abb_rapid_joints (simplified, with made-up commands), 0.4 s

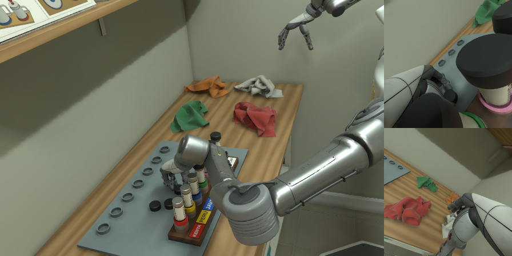R joints 22 138 -15 137 103 -37 48, 471 -399 1102, 0 0 -100, 100 0 0, 104, tips 9 -10 133, 25 112 135, 7 113 135, -11 113 131. L joints 51 70 -62 114 49 -55 53, 664 305 828, 0 0 -100, -98 20 0, 29, tips 15 -29 133, 26 -75 135, 6 -74 134, -11 -44 67. Torso joints 622. Base. Camera 64 1085 1602, 48 -73 -49, -86 -49 -12
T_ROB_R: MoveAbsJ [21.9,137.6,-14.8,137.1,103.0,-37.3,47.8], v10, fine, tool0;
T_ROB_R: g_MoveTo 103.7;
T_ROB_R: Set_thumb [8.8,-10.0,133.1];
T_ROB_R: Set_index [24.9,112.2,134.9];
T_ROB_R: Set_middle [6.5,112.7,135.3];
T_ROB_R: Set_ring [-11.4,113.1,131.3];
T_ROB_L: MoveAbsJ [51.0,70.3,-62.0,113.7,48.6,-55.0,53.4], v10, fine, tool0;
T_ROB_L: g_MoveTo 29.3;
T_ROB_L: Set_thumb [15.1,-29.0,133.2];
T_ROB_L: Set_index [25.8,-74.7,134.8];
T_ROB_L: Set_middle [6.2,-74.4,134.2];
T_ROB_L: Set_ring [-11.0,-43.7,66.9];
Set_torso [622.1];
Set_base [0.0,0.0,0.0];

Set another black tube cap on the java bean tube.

T_ROB_R: MoveAbsJ [22.2,137.6,-14.8,137.1,103.5,-37.6,47.5], v10, fine, tool0;
T_ROB_L: MoveAbsJ [55.1,74.5,-61.7,117.2,53.7,-57.4,54.1], v150, fine, tool0;
T_ROB_L: g_MoveTo 14.6;
T_ROB_L: Set_thumb [17.0,-55.7,124.4];
T_ROB_L: Set_index [23.4,-60.2,130.8];
T_ROB_L: Set_middle [6.1,-61.4,130.2];
T_ROB_L: Set_ring [-10.9,-44.7,62.8];
Set_torso [620.6];
Set_base [-0.1,0.1,0.0];
